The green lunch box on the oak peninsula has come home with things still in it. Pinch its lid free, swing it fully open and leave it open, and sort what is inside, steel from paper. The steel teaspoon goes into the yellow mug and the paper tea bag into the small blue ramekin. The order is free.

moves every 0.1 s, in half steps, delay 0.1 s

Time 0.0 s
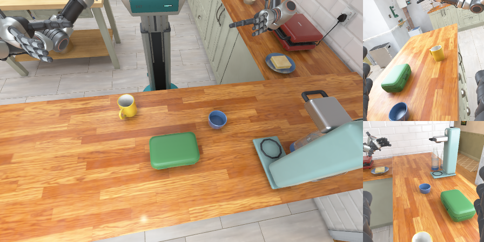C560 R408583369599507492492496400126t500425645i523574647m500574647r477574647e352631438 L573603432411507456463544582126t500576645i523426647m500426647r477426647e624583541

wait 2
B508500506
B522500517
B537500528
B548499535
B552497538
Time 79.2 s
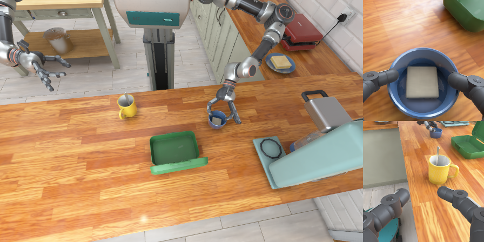C560 R380634389595531495497494400034t500474645i523603629m500525647r477603629e312593472 L555673358474558423405500532057t500538635i523400632m500463637r477404635e624608459

Lr500496497
Lt500501499r500496496
Lt500501500r500496496
hold
Lr500498498
hold
L500496502
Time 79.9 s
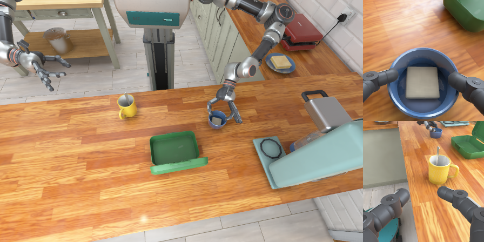C560 R380634389595531495497494400034t500474645i523603629m500525647r477603629e312593472 L555673358474558423405500532058t500538635i523398629m500463637r477402634e624608459

L501482506r500497498
L504466509
L506452519r500496497
L511444532r500496496
L519444557
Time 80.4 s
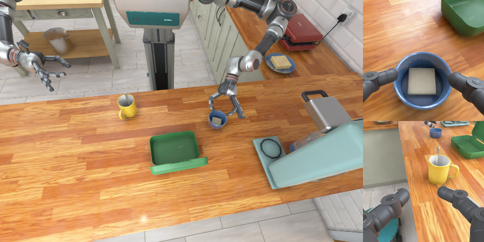C560 R380634389595531495497494400034t500474645i523603629m500525647r477603629e312593472 L556663363474558422405500532058t500539635i523398629m500463637r477400631e626602465

L526448578500500500500r500497497
L528450586r500497498
L527452582
L521464565r500497497
L512476544
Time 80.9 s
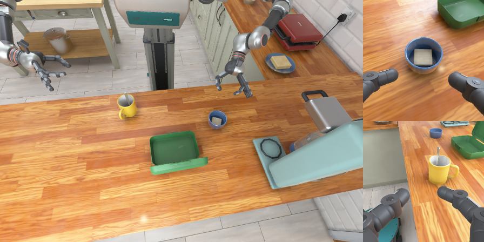C560 R380634389595531495497493400034t500474645i523603629m500525647r477603629e312593472 L564650384474557422405500532058t500539635i523398629m500463637r477398630e629586488

L507488521r500499499
hold
hold
hold
hold
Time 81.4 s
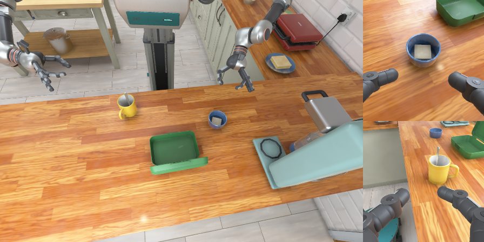C560 R380634389595531495497494400034t500474645i523603629m500525647r477603629e312593472 L564648387474558422405500532058t500539635i523398629m500463637r477397629e629584492

hold
hold
L500500500
hold
hold
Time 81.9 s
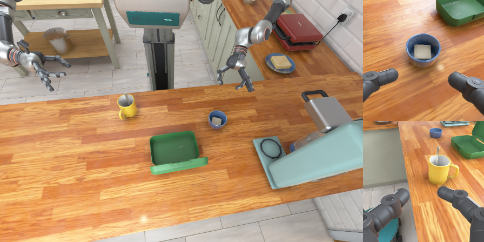C560 R380634389595531495497494400034t500474645i523603629m500525647r477603629e312593472 L564648387474558423405500532058t500539635i523398629m500463637r477397629e629584492

hold
hold
hold
hold
hold
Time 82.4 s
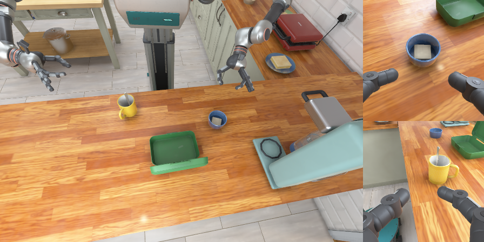C560 R380634389595531495497494400034t500474645i523603629m500525647r477603629e312593472 L564648387474558422405500532058t500539635i523398629m500463637r477397629e629584492

done
